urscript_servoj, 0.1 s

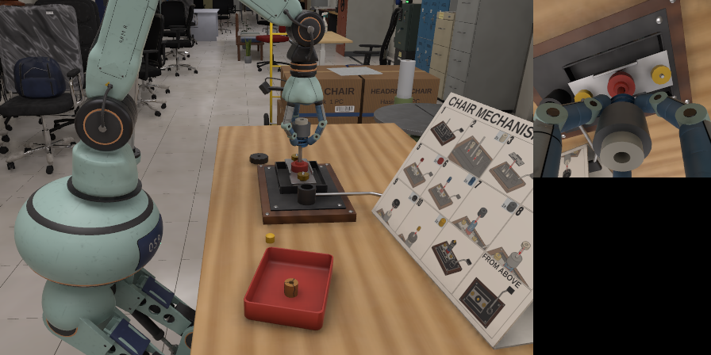R joints -17 5 110 -3 56 -34, 383 121 973, -1 1 -100, 60 80 0, 29, tips 0 -22 146, 20 12 146, -19 11 147. Torso joints 194. Base. Camera 454 -907 1304, -14 91 -39, 99 15 0
servoj([-0.3020, 0.0847, 1.9167, -0.0526, 0.9708, -0.6017])
rq_move(204)
set_thumb([0.000, -0.022, 0.146])
set_index([0.020, 0.012, 0.146])
set_middle([-0.019, 0.011, 0.147])
set_torso([0.194])
set_base([0.000, 0.000, 0.0000])

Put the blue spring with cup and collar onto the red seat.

servoj([-0.3009, 0.0932, 1.9279, -0.0532, 0.9496, -0.6013])
rq_move(230)
set_thumb([0.000, -0.005, 0.139])
set_index([0.002, 0.001, 0.137])
set_middle([0.002, -0.002, 0.135])
